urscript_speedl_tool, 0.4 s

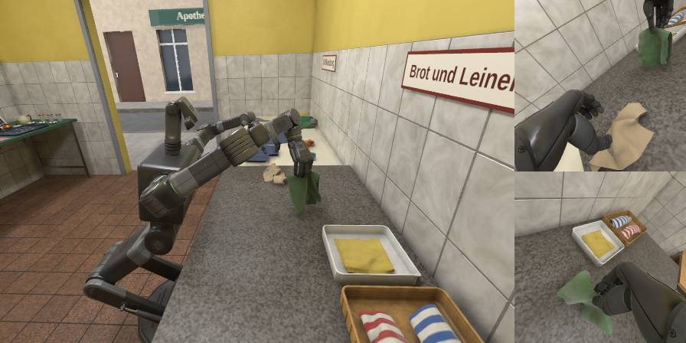R 178 425 915, 6 99 16, 33 13 -93, 0, tips 14 36 125, 22 49 125, 3 51 125, -13 47 122, -27 49 109. L 59 461 1296, 16 96 -24, -91 23 34, 46, tips 15 -17 124, 21 -77 125, 4 -78 125, -12 -78 122, -27 -79 109. Base. Camera 604, -1 41 91, 100 3 0

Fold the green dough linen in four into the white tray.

speedl(in_tool([-0.036, 0.040, -0.025, -0.11, -0.08, -0.38]), a=5) # right
rq_move(255) # right
set_thumb([0.000, 0.000, 0.000]) # right
set_index([0.000, 0.000, 0.000]) # right
set_middle([0.000, 0.000, 0.000]) # right
set_ring([0.000, 0.000, 0.000]) # right
set_little([0.000, 0.000, 0.000]) # right
speedl(in_tool([0.000, 0.000, 0.000, 0.00, 0.00, 0.00]), a=5) # left
rq_move(134) # left
set_thumb([0.000, 0.000, 0.000]) # left
set_index([0.000, 0.000, 0.000]) # left
set_middle([0.000, 0.000, 0.000]) # left
set_ring([0.000, 0.000, 0.000]) # left
set_little([0.000, 0.000, 0.000]) # left
set_base([0.000, 0.000, 0.000])
